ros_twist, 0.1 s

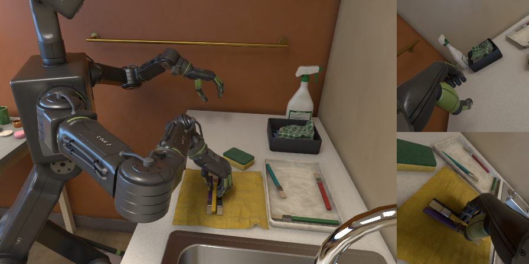R 412 -255 939, -5 2 -100, 94 -34 -6, 8, tips 15 37 123, 20 60 125, 4 60 125, -12 59 122, -28 58 109. L 543 139 1067, 33 -10 -94, -89 29 -35, 41, tips 15 -19 124, 21 -75 125, 4 -75 125, -13 -76 122, -28 -77 109. Base. Camera 156 -904 1483, 27 85 -46, 95 -30 0

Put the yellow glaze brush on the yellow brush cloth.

right_twist: {linear: {x: -0.001, y: 0.003, z: -0.018}, angular: {x: 0.00, y: 0.00, z: 0.00}}
right_gripper: {position: 0.000}
right_thumb: {thumb_x: 0.000, thumb_y: 0.000, thumb_z: 0.000}
right_index: {index_x: 0.000, index_y: 0.000, index_z: 0.000}
right_middle: {middle_x: 0.000, middle_y: 0.000, middle_z: 0.000}
right_ring: {ring_x: 0.000, ring_y: 0.000, ring_z: 0.000}
right_little: {little_x: 0.000, little_y: 0.000, little_z: 0.000}
left_twist: {linear: {x: 0.000, y: 0.000, z: 0.000}, angular: {x: 0.00, y: 0.00, z: 0.00}}
left_gripper: {position: 0.041}
left_thumb: {thumb_x: 0.000, thumb_y: 0.000, thumb_z: 0.000}
left_index: {index_x: 0.000, index_y: 0.000, index_z: 0.000}
left_middle: {middle_x: 0.000, middle_y: 0.000, middle_z: 0.000}
left_ring: {ring_x: 0.000, ring_y: 0.000, ring_z: 0.000}
left_little: {little_x: 0.000, little_y: 0.000, little_z: 0.000}
cmd_vel: {linear: {x: 0.000, y: 0.000}, angular: {z: 0.00}}
